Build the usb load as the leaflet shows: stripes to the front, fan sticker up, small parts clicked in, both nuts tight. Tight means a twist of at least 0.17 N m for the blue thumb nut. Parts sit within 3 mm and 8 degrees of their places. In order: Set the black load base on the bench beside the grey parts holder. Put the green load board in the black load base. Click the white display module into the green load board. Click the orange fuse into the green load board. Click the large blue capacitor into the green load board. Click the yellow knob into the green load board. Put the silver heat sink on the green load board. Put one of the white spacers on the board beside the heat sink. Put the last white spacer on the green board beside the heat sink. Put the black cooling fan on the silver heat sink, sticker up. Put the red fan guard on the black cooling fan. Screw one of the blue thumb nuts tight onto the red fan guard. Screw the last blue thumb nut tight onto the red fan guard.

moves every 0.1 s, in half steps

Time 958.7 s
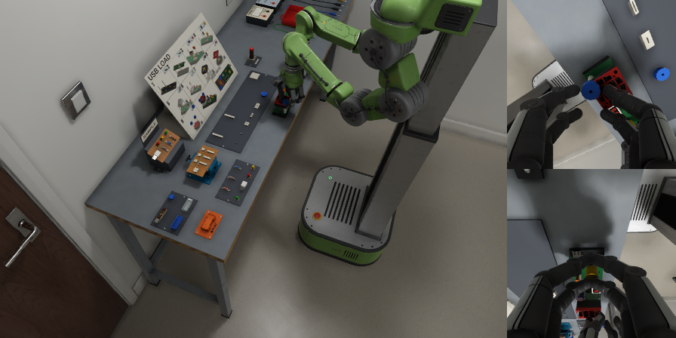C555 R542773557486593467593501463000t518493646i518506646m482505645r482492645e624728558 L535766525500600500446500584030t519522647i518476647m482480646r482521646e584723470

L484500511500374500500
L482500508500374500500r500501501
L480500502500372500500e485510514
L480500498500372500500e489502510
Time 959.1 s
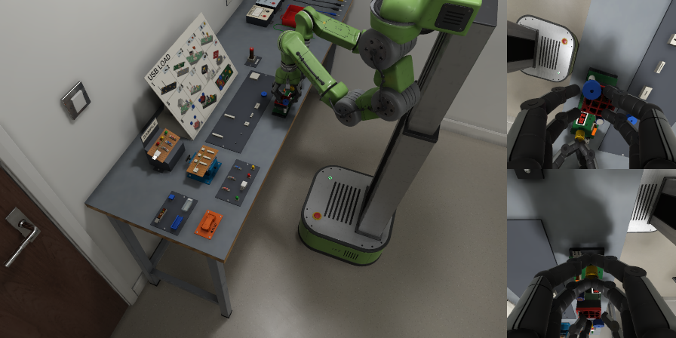C555 R542773557486593467593501463000t518493646i518506646m482505645r482492645e624728558 L531766527500600500400500500030t518523647i518477647m482477647r482523647e581727474

L481500493500374500500e493498505
L483500490500374500500e495500501
L484500488500372500500e498500499
L488500486500372500500e499500497
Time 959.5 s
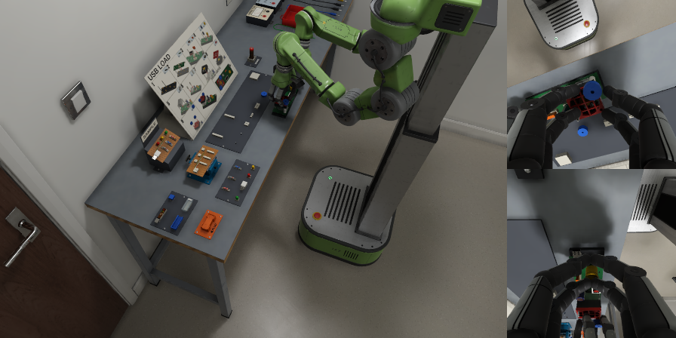C555 R542773557486593467593501463000t518493646i518506646m482505645r482492645e624728558 L527766525500600500438500422030t518523647i518477647m482477647r482523647e580727474

L491500483500378500500e503500495
L497500485500400500500e506500494
L500500488500428500500t500496500i500504500m500503500r500497500e506500494
L501500494500458500500t500494500i500506500m500505500r500495500e504500498
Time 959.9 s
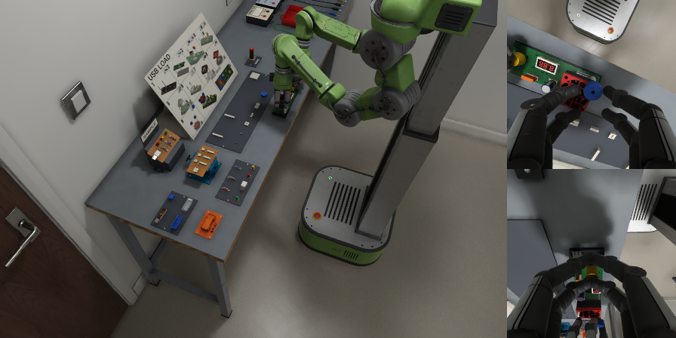C555 R542773557486593467593501463000t518493646i518506646m482505645r482492645e624728558 L527766522500600500504500400028t518522647i518477647m482478647r482522647e581726473

L499502497500478500500t500494500i500506500m500505500r500494500
Lt500499500i500506500m500505500r500494500
Lt501495498i500504498m500504498r500496498
L499500502500500500500t501491496i500510495m500509496r500491496
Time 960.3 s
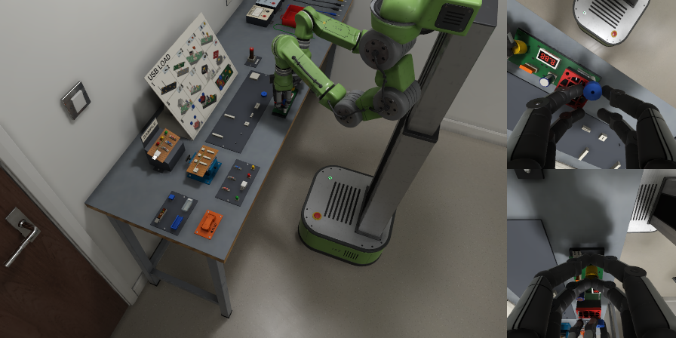C555 R542773557486593467593501463000t518493646i518506646m482505645r482492645e624728558 L526766522500600500514500401021t518520647i518482647m482484646r482516646e581727473

Lt500487495i500513494m500512495r500489495
L499500502500504500500t500486495i500515494m500512495r500489495
L500498504500524500500t500487495m500507497r500493497
L501498510500550500500
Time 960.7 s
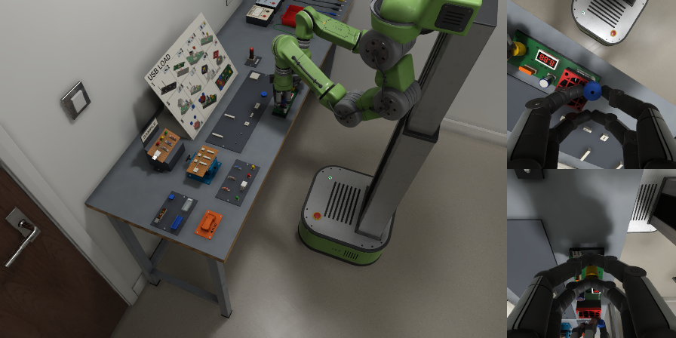C555 R542773557486593467593501463000t518493646i518506646m482505645r482492645e624728558 L526766522500600500508500400019t518518647i518483646m482494642r482507642e581726473

L503500515500580500500m500503499
L504498516500602500500t500489496i500513495m500502500r500498500
L509498517500614500500t500488495i500515494m500503499r500497499
L511500516500616500500
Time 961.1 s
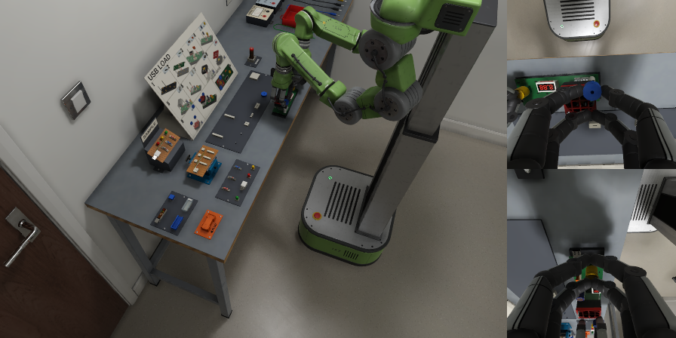C555 R542773557486593467593501463000t518493646i518506646m482505645r482492645e624728558 L527766525500600500446500416018t519518647i518483646m482493643r482507643e581724473

Re503504499 L514500513500616500500e506476497
L516498509500614500500i501515494
L517498507501614498500
L517500503501614498500
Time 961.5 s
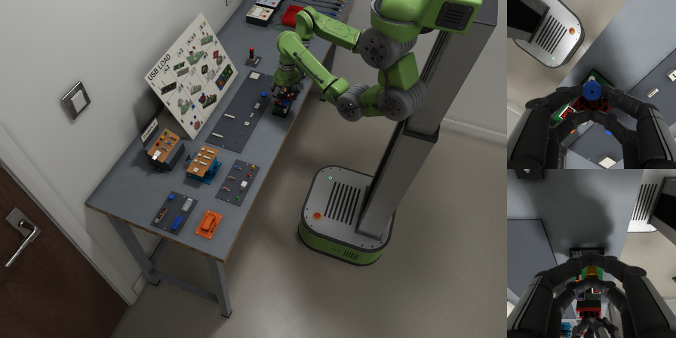C555 R542773557486593467593501463000t518493646i518506646m482505645r482492645e624728558 L530767527500600500404500472018t519518646i518483646m482494642r482507642e582719473

L517498498500616500500
L516498496500616500500
L516498493500614500500
L512498491500614500500i501515494
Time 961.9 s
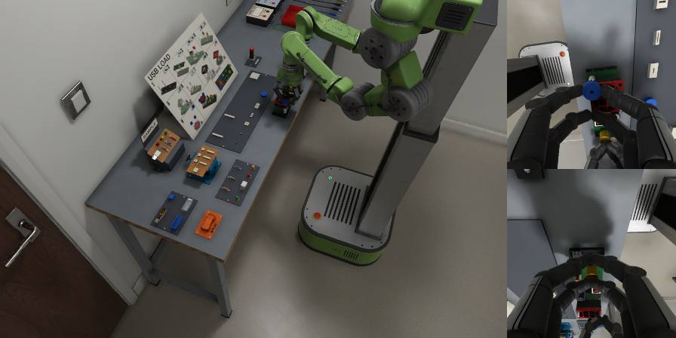C555 R542773557486593467593501463000t518493646i518506646m482505645r482492645e624728558 L533767526500600500414500550018t519517646i518483646m482494642r482507642e585716470

L510498487500614500500t499489496i501516494e513492486
L506498485500616500500i502516494e512500488
L505498484500616500500i502516493e509504489
L500498484500616500500i502516493e509500489
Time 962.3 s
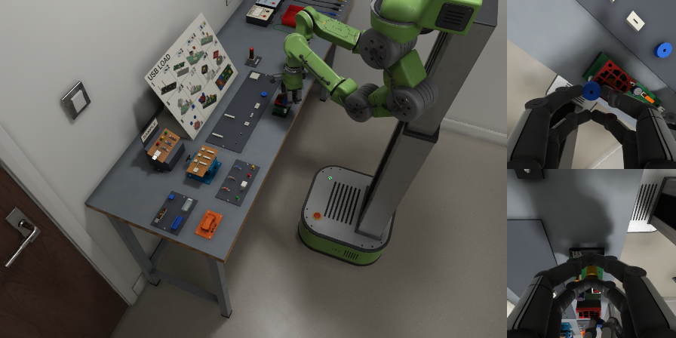C555 R542773557486593467593501463000t518493646i518506646m482505645r482492645e624728558 L535766523500600500486500599018t518517646i518482646m482494642r482507642e587715467

L496498484500614500500i502517493e507500492
L495498485500610500500i502517493e506502494
Rr500502500 L493498489500592500500i502517494e502504497
L492498493500566500500t500492497i501513496
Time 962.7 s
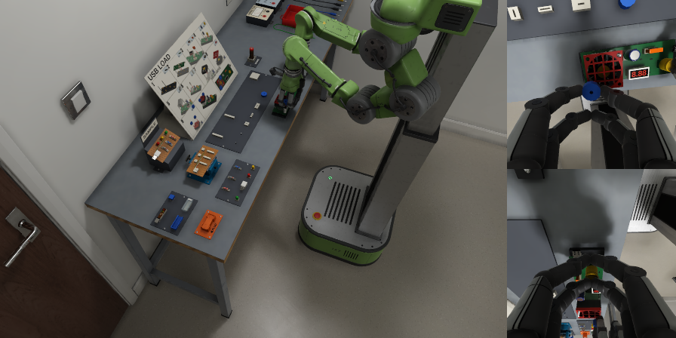C555 R542773557486593467593501463000t518493646i518506646m482505645r482492645e623729558 L535767520500600500557500582018t518517646i518482646m482494642r482507642e588716466

L495498497500540500500t500497499i500504499m500501500r500499500
Lt500501500i500499500m500499500r500501500
L501500503499484502500t500501500i500499500
L505500507499452502500t500502500i500498500m500498500r500502500
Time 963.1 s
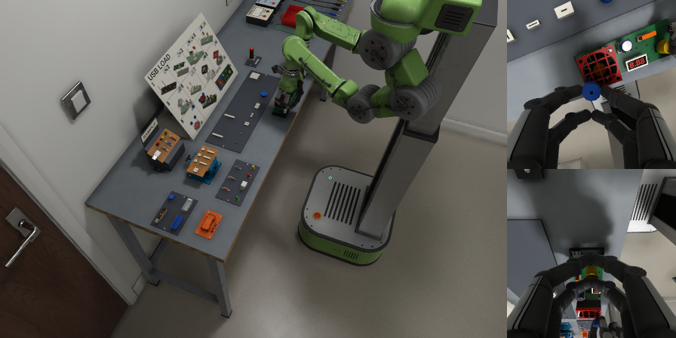C555 R542773557486593467593501463000t518493646i518506646m482505645r482492645e624729558 L534766519500600500568500574022t518519647i518481647m482493643r482508643e588715466

L507500511500420500500t500502500m500497500r500503500
L505500515500398500500t500504499i500496499m500492501r500508501
L504502516500386500500t500503500i500496500m500490503r500510503
L501502519500384500500i500497500m500490503r500510503
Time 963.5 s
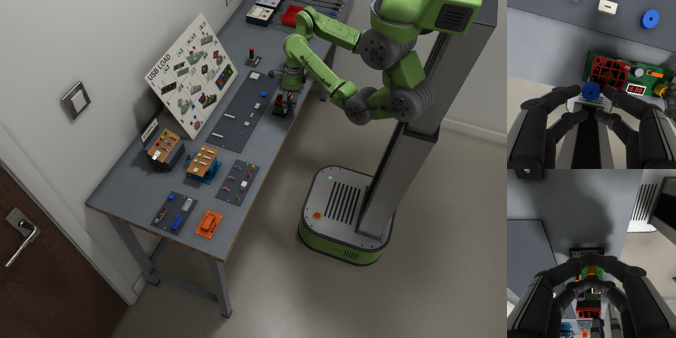C555 R542773557486593467593501463000t518493646i518506646m482505645r482492645e624729558 L535766522500600500508500600029t518522646i518477646m482486644r482514644e587719468

L497500517500384500500i500500501m500492502r500508502
L493500517500386500500i500501500m500495501r500505501
L491500516500386500500m500497501r500503501
L487500514500386500500m500498501
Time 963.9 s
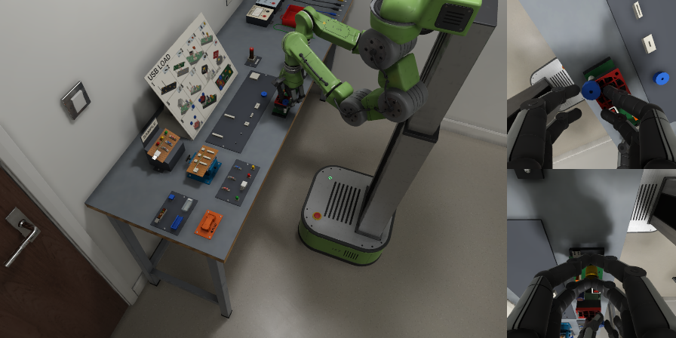C555 R542773557486593467593501463000t518493646i518506646m482505645r482492645e624729558 L534766525500600500434500575030t518523647i518477647m482478646r482522646e584723471

Rm500498500 L485500510500384500500
L483500506500384500500
L482500503500386500500e488510512
L482500499500386500500e490502508
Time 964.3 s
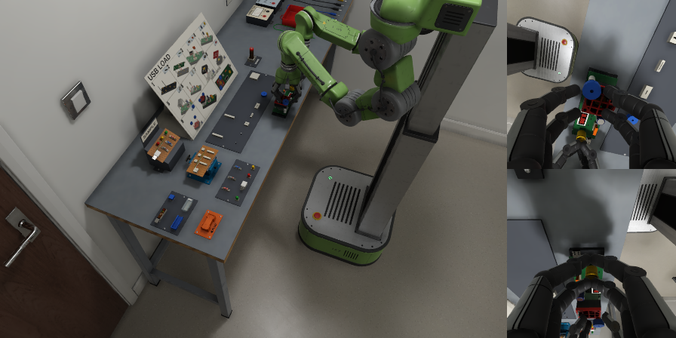C555 R542773557486593467593501463000t518493646i518506646m482505645r482492645e624729558 L531766527500600500400500503030t518523647i518477647m482477647r482523646e581726474

L484500495500386500500e494498503
L485500494500384500500e495498501
L484500491500384500500e497498501
L486500487500386500500e498502499
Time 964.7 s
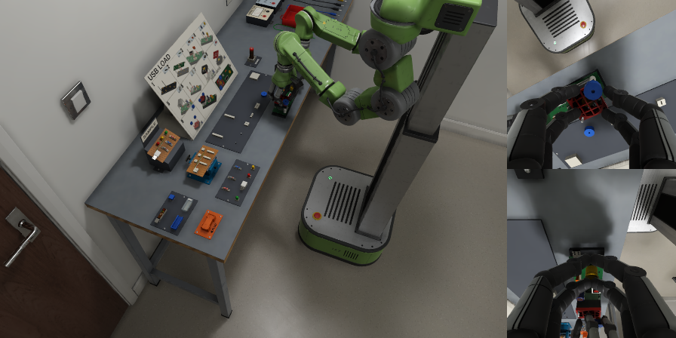C555 R542773557486593467593501463000t518493646i518506646m482505645r482492645e624729558 L528766526500600500429500430030t518523647i518477647m482477647r482523646e580726474

Re503498499 L490500485500386500500e502504497
L495500485500388500500e503502495
L496500486500410500500e505498496
L499502490500436500500t500497500i500503500m500503500r500498500e504502498
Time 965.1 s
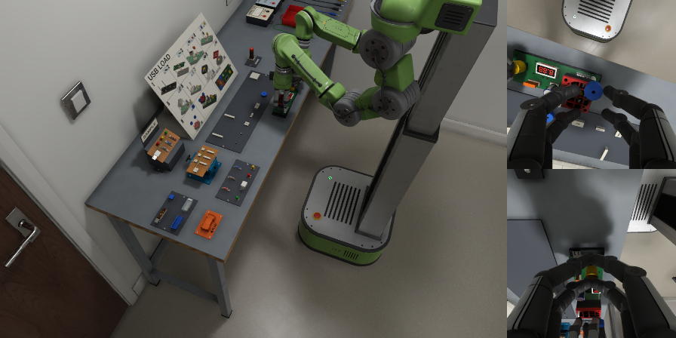C555 R542773557486593467593501463000t518493646i518506646m482505645r482492645e624728558 L527766523500600500495500400030t518523647i518477647m482477647r482523646e580726473

L500500493500462500500t500495500i500505500m500505500r500495500e501504498
L500500496500478500500t500495500i500505500m500505500
Lt501500500i500505500m500505500r500495500
Lt500498499i500502499m500502499r500499499
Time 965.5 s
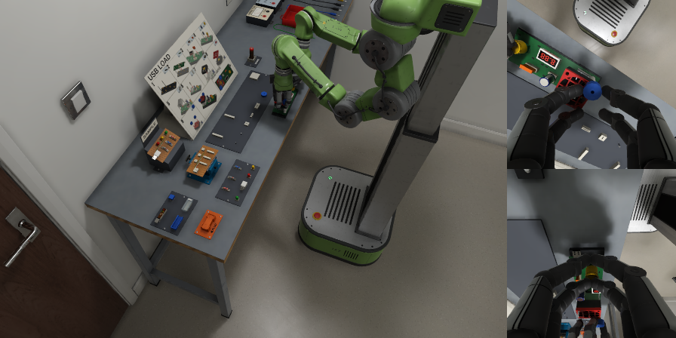C555 R542773557486593467593501463000t518493646i518506646m482505645r482492645e624728558 L526766522500600500515500401023t518520647i518481647m482482647r482518646e581727473

Lt500494498i500507498m500506498r500494498
Lt500489496i500511496m500510496r500490496
L501500503498504499500t500492497i500508497m500506498r500494498
L500500504500524500500t500491498i500509497m500505499r500496499
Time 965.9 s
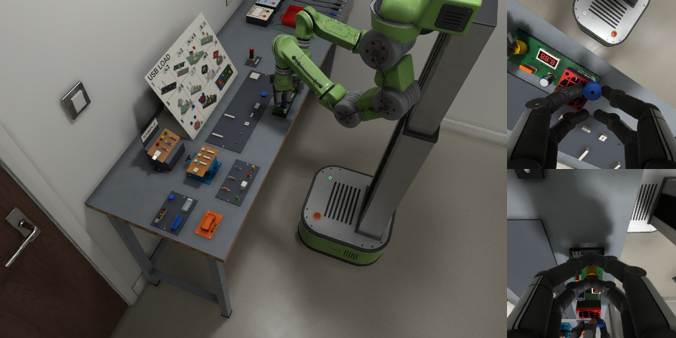C555 R542773557486593467593501463000t518493646i518506646m482505645r482492645e624728558 L527766522500600500514500401020t518519646i518483646m482490644r482510643e581727473

L499500509500550500500t500491497i500511496m500503499r500497499
L501500514500580500500t500489496i500512495m500504498r500495498
L504500516500602500500t500489496i500514495m500505498r500495498
L506500517500614500500t500488495i500515494m500505497r500495497
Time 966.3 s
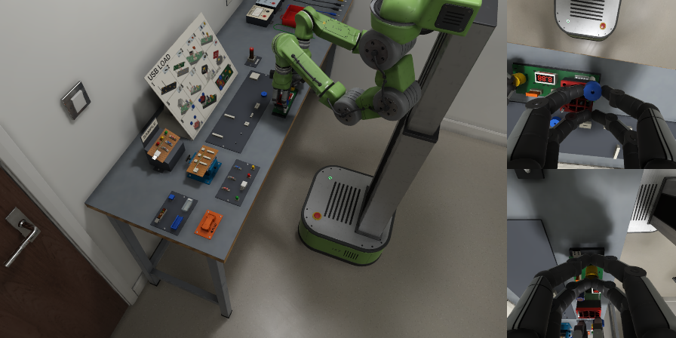C555 R542773557486593467593501463000t518493646i518506646m482505645r482492645e624728558 L527766524500600500464500407019t518518647i518484646m482493643r482507642e580725474

L510500515500614500500m500505498r500495498
Re503504499 L512498514500614500500e506476497
L515498511500614500500r500496499
L517498507501616498500
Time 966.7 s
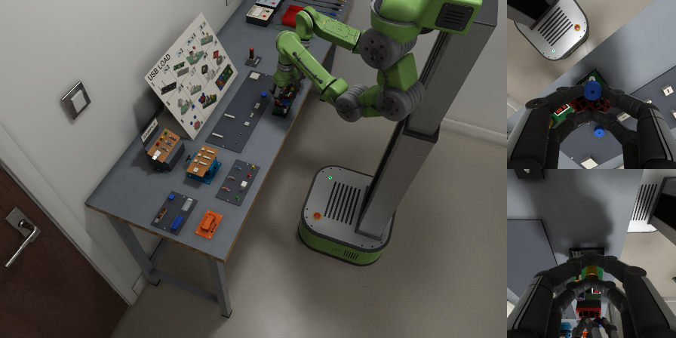C555 R542773557486594467593501463000t518493646i518506646m482505645r482492645e624728558 L529766526500600499408500462018t519518646i518483646m482494642r482507642e581721473

L516500505501616498500
L516500500500614500500
L515498497500614500500
L515498495500616500500
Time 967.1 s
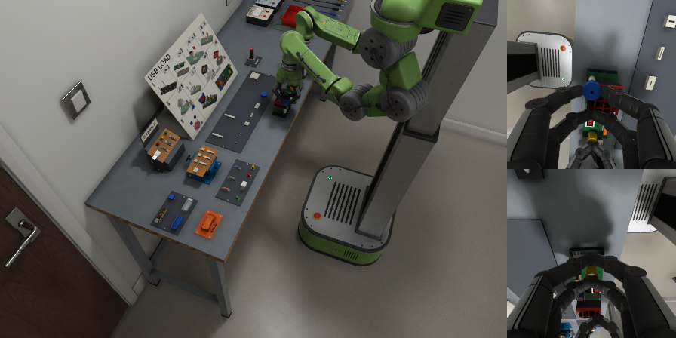C555 R542773557486593467593501463000t518493646i518506646m482505645r482492645e624728558 L533767526500600499409500541018t519517646i518483646m482494642r482507643e584717471

L512498491501616498500
L510498487501614498500
L508500486500614500500e513496486
Re503500499 L504500486500616500500t500490496i501517493e512506488
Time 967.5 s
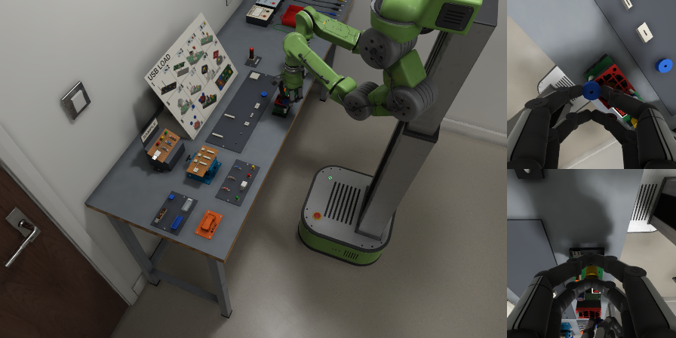C555 R542773557486593467593501463000t518493646i518506646m482505645r482492645e623729558 L535766524501600500457501590018t519517646i518482646m482494642r482507643e586714468

L500498484500616500500i501516494e509508489
L497498485500614500500e508502491
L495500485500610500500i501518493e507500492
L493498489500590500500i501518493e504498498
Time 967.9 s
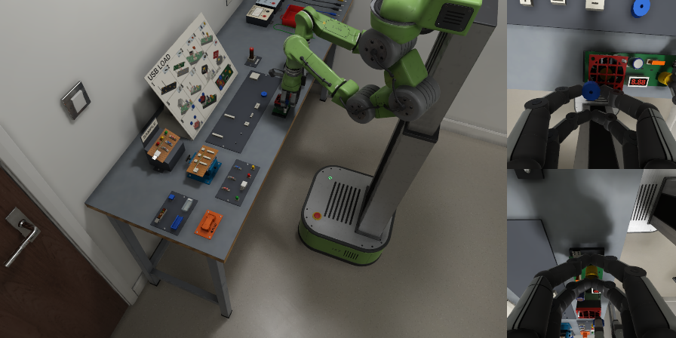C555 R542773557486594467593501463000t518493646i518506646m482505645r482492645e624728558 L535767520500600500544500590018t519516646i518482646m482494642r482507643e588715466

L492498493500566500500t500493498i501513496m500503499r500497499e501504498
L495498497500540500500t500498500i500504499m500501500r500499500
Lt500501500i500499500m500499500r500501500
L500500504500484500500i500499500m500499500r500501500
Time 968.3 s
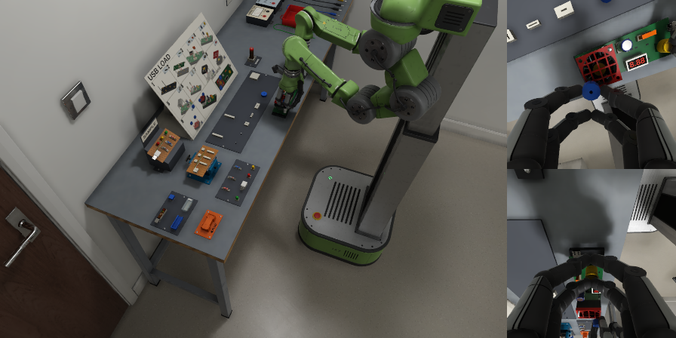C555 R542773557486593467593501463000t518493646i518506646m482505645r482492645e624728558 L534766519500600500571500571021t519518647i518481647m482493643r482507643e588715466

L504500509500452500500t500502499i500498500m500498500r500502500
L505500512500420500500i500498500m500497500r500503500
L505500515500398500500t500504500i500497500m500496500r500504500
L504502516500386500500t500502500i500497499
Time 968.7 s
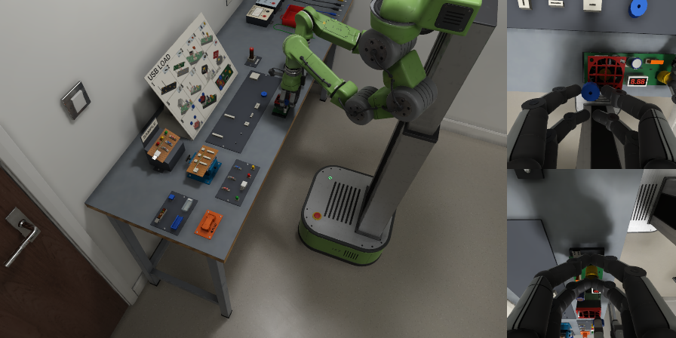C555 R542773557486593467593501463000t518493646i518506646m482505645r482492645e624728558 L535766521500600500528500596026t519520646i518478647m482490643r482510643e587718467

L502502517500384500500i500498499m500497500r500503500
L497500517500384500500t500501500i500501500m500492502r500507502
L493500517500386500500t500501501i500501501m500491503r500509503
L489500515500386500500m500491503r500508503
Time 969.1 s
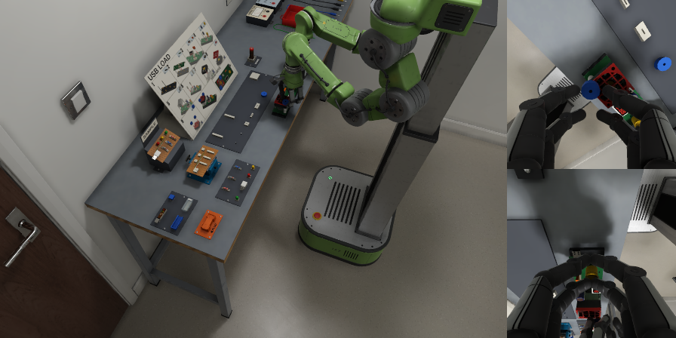C555 R542773557486593467593501463000t518493646i518506646m482505645r482492645e624728558 L535766525500600500450500587029t519522646i518477646m482483645r482517645e585723470

L487500514500384500500t500501501r500506502
L485500510500384500500m500497501
L483500506500386500500
L482500503500386500500e487508514
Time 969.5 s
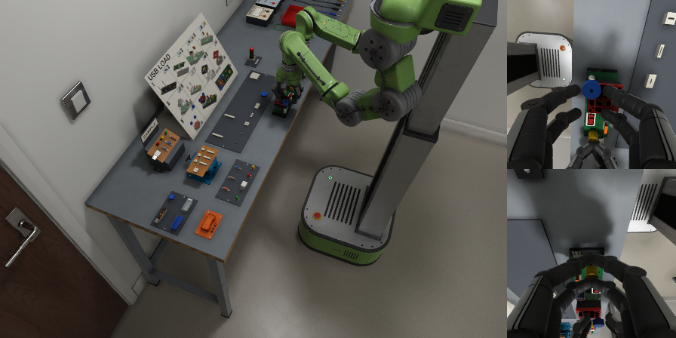C555 R542773557486593467593501463000t518493646i518506646m482505645r482492645e624728558 L532766527500600500403500523030t519523647i518477647m482478646r482522646e582726473

L482500499500386500500m500499500e490500508
L484500495500386500500e493496505
L483500493500384500500e494500503
L485500489500384500500e496500502
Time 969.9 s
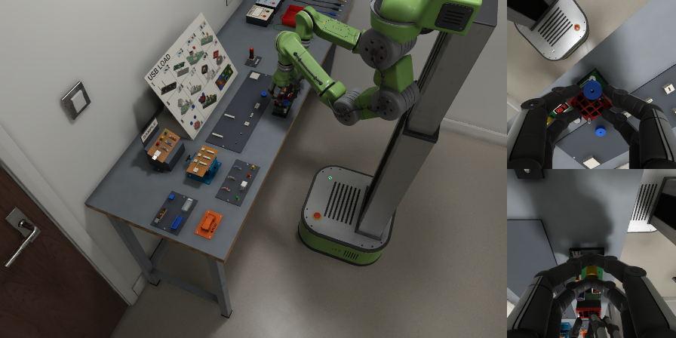C555 R542773557486593467593501463000t518493646i518506646m482505645r482492645e624728558 L529766526500600500411500455030t519523647i518477647m482477646r482522646e580726474

L488500488500384500500e498500499
L492500486500386500500e502500497
L493500484500390500500e503500495
L496500486500410500500e503502495
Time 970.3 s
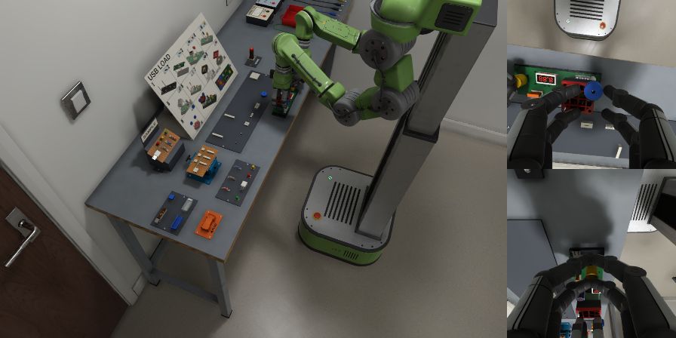C555 R542773557486593467593501463000t518493646i518506646m482505645r482492645e624728558 L527766524500600500471500404030t519523647i518477647m482477646r482522646e580727474

L499500490500436500500t500496500i500504500m500502500r500498500e504500498
L501502494500462500500t500494500i500506500m500505500r500495500e503500499
L499500497500480500500
L500500500500492500500t500500499i500505499m500505500r500495500
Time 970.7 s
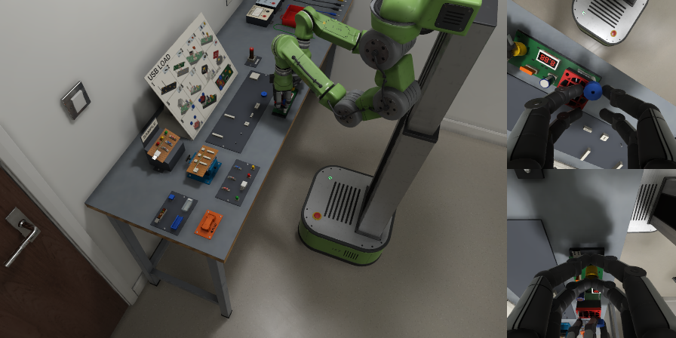C555 R542773557486593467593501463000t518493646i518506646m482505645r482492645e624728558 L526766522500600500513500401022t519520647i518482647m482481646r482519647e581727473

Lt500497499i500502499m500501500r500499500
Lt500492497i500508497m500506498r500494498
L500500500t500487496i500513495m500511495r500489495
L500500500500504500500t500482493i500521491m500518492r500482492
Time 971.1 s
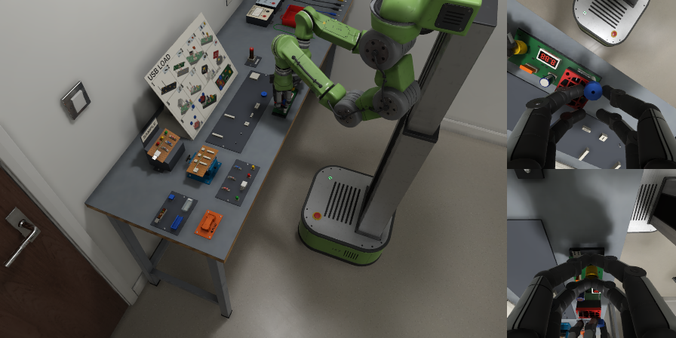C555 R542773557486593467593501463000t518493646i518506646m482505645r482492645e624728558 L526766522500600500514500401020t519519647i518484646m482487645r482512645e581727473

L500500504500524500500t500474488i500532483m500526486r500474486
L501500510500552500500t500470484i500540475m500527483r500473483
L503498515500582500500t500470484
L504498516500604500500i500539476
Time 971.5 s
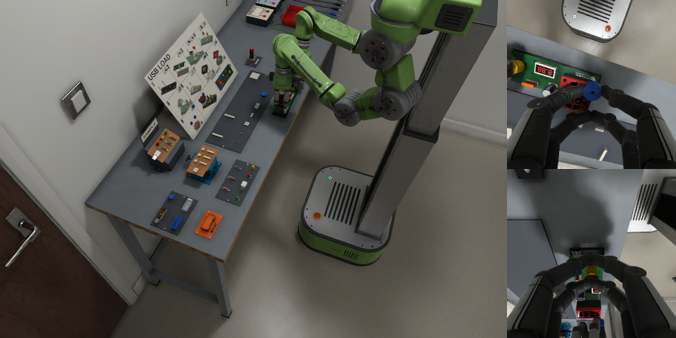C555 R542773557486593467593501463000t518493646i518506646m482505645r482492645e624728558 L527767523500600500481500402017t519517646i518485646m482495641r482505641e581725473

L509498517500616500500t500471485i500538477m500524485r500476485
L510498515500618500500i500537478m500523486r500477486
L514498513500618500500t499472486m500522487
L516498509500618500500i500536479r500478487
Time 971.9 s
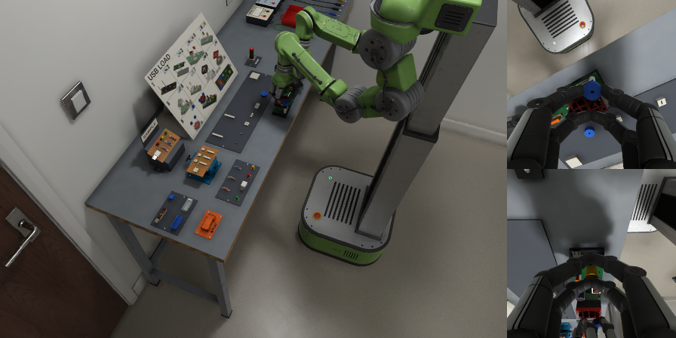C555 R542773557486593467593501463000t518493646i518506646m482505645r482492645e624728558 L529767526500600500415500447017t519517646i518484646m482495641r482505641e581722473

Re503504499 L515498506500618500500t499473487m500521488e509474493
L517498503500616500500i500535480r500479488
L516498500500618500500t500474488i500535481m500520489r500480489
L516498496500618500500t500475488i500534481m500519489r500481489
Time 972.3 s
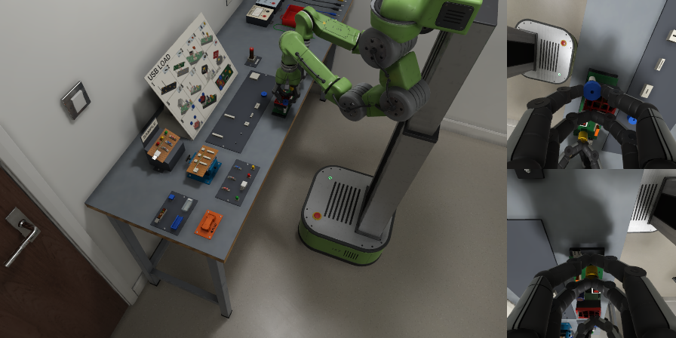C555 R542773557486593467593501463000t518493646i518506646m482505645r482492645e624728558 L532767527500600500404500526017t519517646i518484646m482495641r482505642e584718471

L516498493500618500500t500477489i500533483m500518490r500482490
L513498489498618499500t499478490i500531484m500516491r500484491
L510498487498618499500t499480491i500529486m500514493r500486493e512492488
L506498485500618500500t499481492i500528487m500513494r500487494e509500489
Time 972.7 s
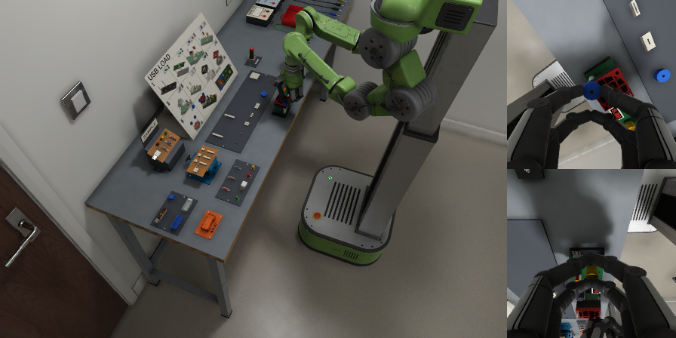C555 R542773557486593467593501463000t518493646i518506646m482505645r482492645e623729558 L535767524500600499454501589017t519517646i518484647m482494642r482505642e586714469

L505498484500618500500i500527487m500512494r500488494e509504489
L500498484500618500500t500482493i500526488m500511495r500489495e508500491
L497500485500618500500t500484493i500525488m500510495r500490495e506502494
L494498487500614500500t500485494i500523490m500508496r500492496e505500496
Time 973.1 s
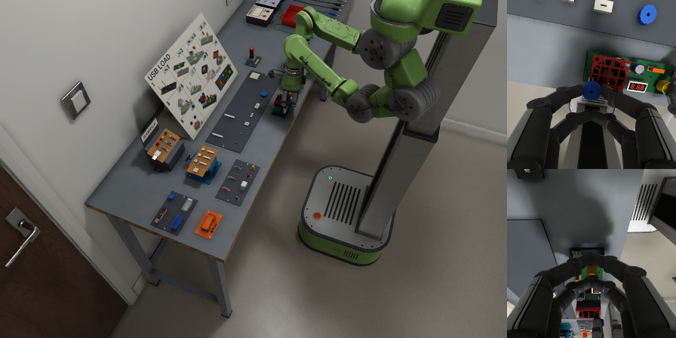C555 R542773557486593467593501463000t518493646i518506646m482505645r482492645e623729558 L535766521500600500525500597017t519516647i518483647m482494642r482505642e588715466

L493498489500592500500t500487495i500521491m500506497r500495497e501502498
Re503492499 L494500494500566500500t500491496i500515494m500504498r500496498e500504500
L497500498500540500500t500497499i500505499m500501500r500498500
Lt500501500i500499500m500499500r500499500
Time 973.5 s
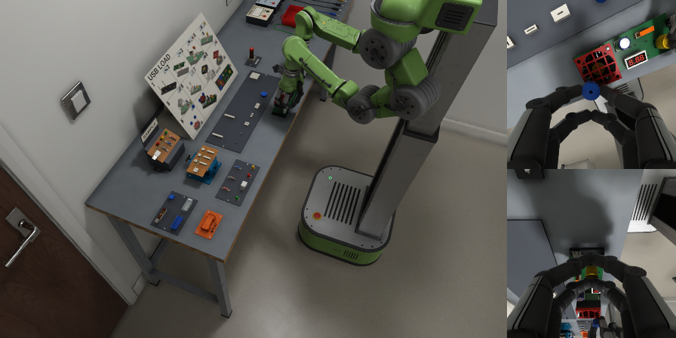C555 R542773557486594467593501463000t518493646i518506646m482505645r482492645e624728558 L534766519499600500575501567018t519516647i518482647m482494642r482506642e588715466

Rr500501500 L501500503500484500500m500499500r500501500
L505500507500450500500t500502500i500499500m500499500r500502500
Rm500499500 L507500511500418500500t500502500i500499500m500498500
Rm500499500 L508500514501396498500t500506500i500496500m500493501r500508501
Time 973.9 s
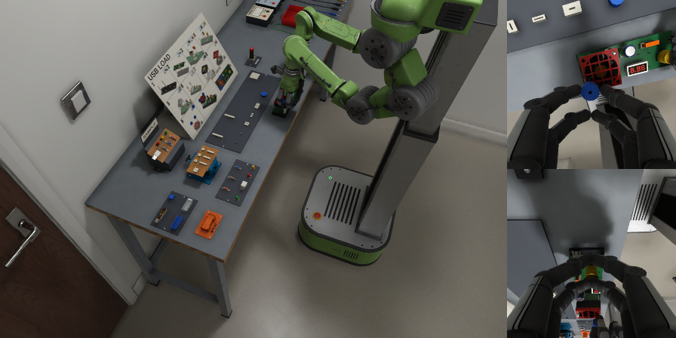C555 R542773557486593467593501463000t518493646i518506646m482505644r482492644e624728558 L535766520499600500554501584024t519519647i518479648m482492643r482508643e588717466

L505500515501384498500t500504500i500496499m500489502r500511502
L502500517500382500500i500498499m500489503r500511503
L499502518498382499500i500500499m500492502r500508502
L494500518500382500500m500495502r500505502
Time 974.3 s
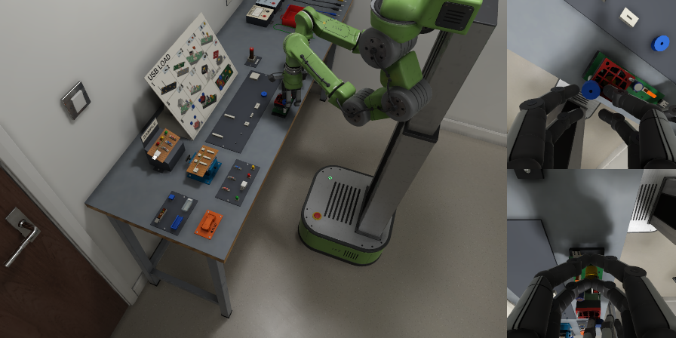C555 R542773557486593467593501463000t518493646i518506646m482505644r482492644e624728558 L535766524500600500475500597031t519523647i518476647m482480645r482519646e586721469

L491500516500382500500r500503501
L487500514500382500500m500498501r500502501
L487500511500382500500
L484500507500382500500r500501500
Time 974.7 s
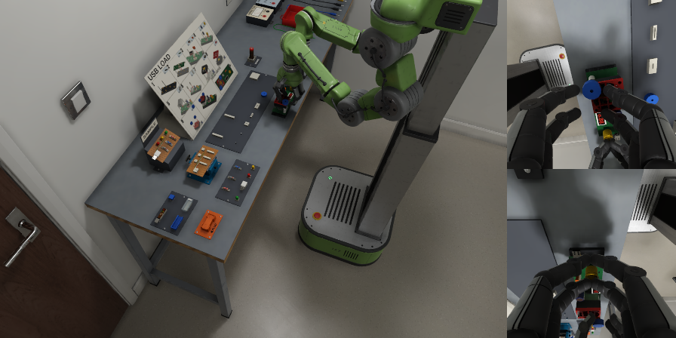C555 R542773557486593467593501463000t518493646i518506646m482505644r482492644e624728558 L533766526500600500412500547030t519523647i518477646m482478647r482522647e583725472

L484500504500382500500
L481500501500382500500
L481500496500384500500
L483500493500384500500
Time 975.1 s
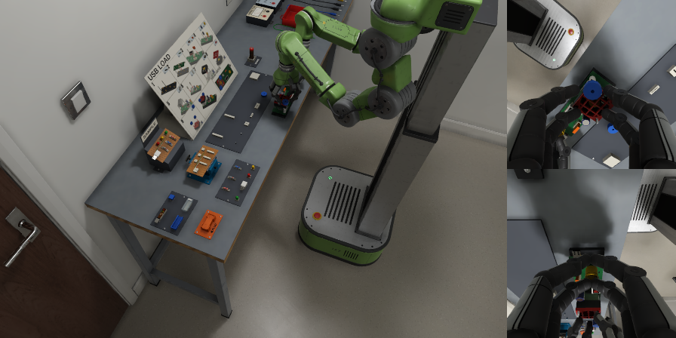C555 R542773557486593467593501463000t518493646i518506646m482505644r482492644e624728558 L530766527500600500403500476030t519523647i518477646m482477647r482523647e580729475

L485500489500382500500
L488500488500382500500
L492500486500384500500
L493500484498388499500
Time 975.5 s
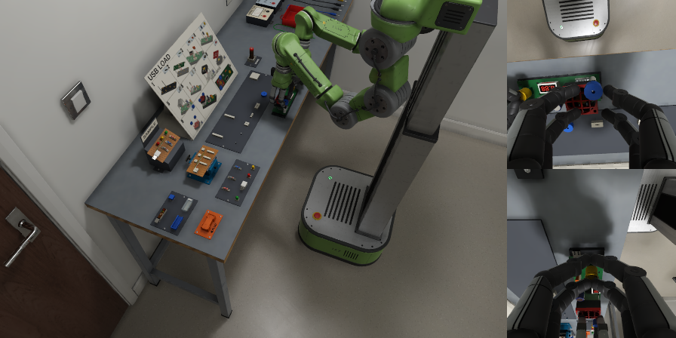C555 R542773557486593467593501463000t518493646i518506646m482505644r482492644e624728558 L527766524500600500461500408030t519523647i518477646m482477647r482523647e579732475

L496500486498408499500
Rr500502500 L499500490500434500500t500496500i500503500m500503500r500497500
L501500494500460500500t500494500i500505500m500505500r500495500
L500500496500480500500m500505500r500495500
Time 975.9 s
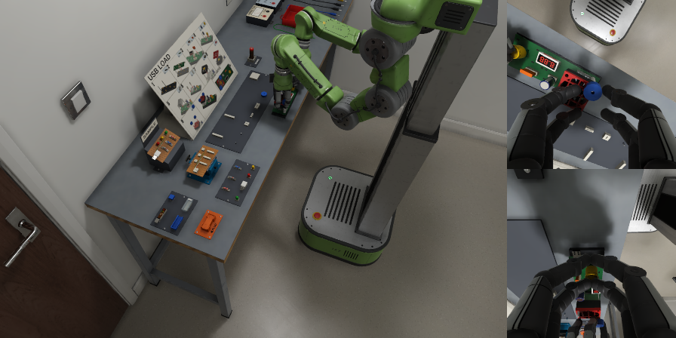C555 R542773557486593467593501463000t518493646i518506646m482505644r482492644e624728558 L526766522500600500511500401025t519520647i518479646m482480647r482521647e579732474

L500500500500492500500t500500499i500505500m500505500r500495500
Li500505500m500505500r500495500
Li500501500m500505500r500495500
Li500499500m500505500r500495500
